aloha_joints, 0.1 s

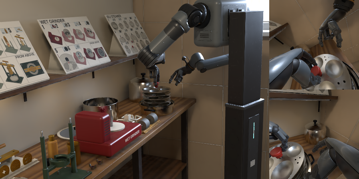R joints -2 42 -53 114 -17 -48 112, 451 -76 978, 18 54 -82, 91 -41 -7, 41, tips 18 3 123, 27 87 125, 6 35 76, -13 40 67. L joints 23 45 -54 111 43 -47 5, 492 54 998, -1 -4 -100, -58 82 -3, 28, tips 18 -24 124, 26 -69 125, 6 -68 124, -14 -43 56. Torso joints 879. Base. Camera -1095 1672 1473, 72 -65 -22, -68 -74 -4
[0.401, 0.789, -0.934, 1.942, 0.757, -0.826, 0.082, 0.29, 0.018, -0.024, 0.124, 0.026, -0.069, 0.125, 0.006, -0.068, 0.124, -0.014, -0.043, 0.056, -0.029, 0.726, -0.933, 1.996, -0.292, -0.846, 1.951, 0.43, 0.018, 0.003, 0.123, 0.027, 0.087, 0.125, 0.006, 0.035, 0.076, -0.013, 0.040, 0.067, 0.879, 0.000, 0.000, 0.000]

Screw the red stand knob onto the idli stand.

[0.398, 0.783, -0.938, 1.929, 0.754, -0.816, 0.077, 0.14, 0.019, -0.034, 0.121, 0.026, -0.064, 0.124, 0.006, -0.063, 0.123, -0.013, -0.042, 0.056, -0.029, 0.726, -0.933, 1.997, -0.292, -0.846, 1.951, 0.43, 0.018, 0.003, 0.123, 0.026, 0.087, 0.125, 0.006, 0.035, 0.076, -0.013, 0.040, 0.067, 0.879, 0.000, 0.000, 0.000]
